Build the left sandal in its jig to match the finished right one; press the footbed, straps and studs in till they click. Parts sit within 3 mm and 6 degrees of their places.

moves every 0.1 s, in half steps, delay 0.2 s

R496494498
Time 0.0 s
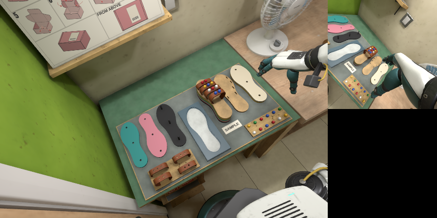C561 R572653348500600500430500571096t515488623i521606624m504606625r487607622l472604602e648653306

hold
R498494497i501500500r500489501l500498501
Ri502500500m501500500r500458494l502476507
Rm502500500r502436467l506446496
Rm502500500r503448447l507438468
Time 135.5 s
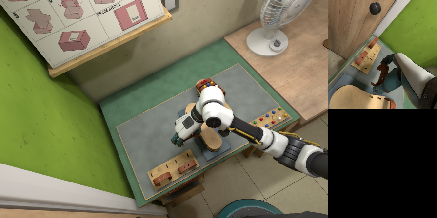C561 R498696322497600506411500454075t515501625i524591626m506591625r490542556l478542551e584677297

R547500567507500503500
R542500559507500503500
R529500541
R514498517
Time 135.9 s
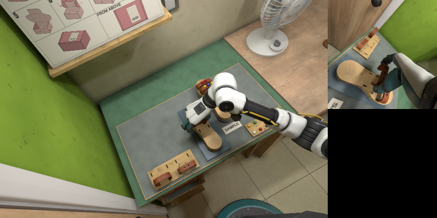C561 R507696335495599511411500454075t515501625i524591626m506591625r490542556l478542551e595671306

hold
hold
hold
Rt501510500r500501500
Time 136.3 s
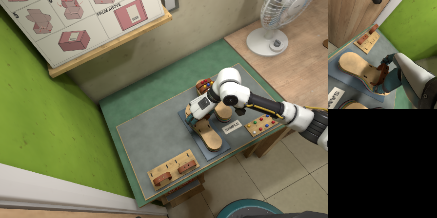C561 R509696339494599512411500454075t515501625i524591626m506591625r490542556l478542551e600668310

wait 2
R499500498
R499504498
R498506497
hold
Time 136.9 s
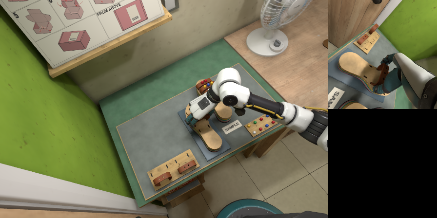C561 R509697339494599512411500454075t516501624i524591626m506591625r490543556l478542551e599668310

R503500498
R506500498
hold
R502498496
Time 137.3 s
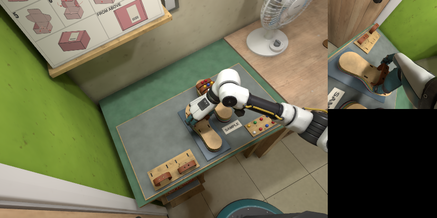C561 R510698339494599512411500454075t516501624i524591626m506591625r490543556l478542551e600668310

R498498494497500499500
R497498495496500498500
R496498498492500496500
R498500501489500495500
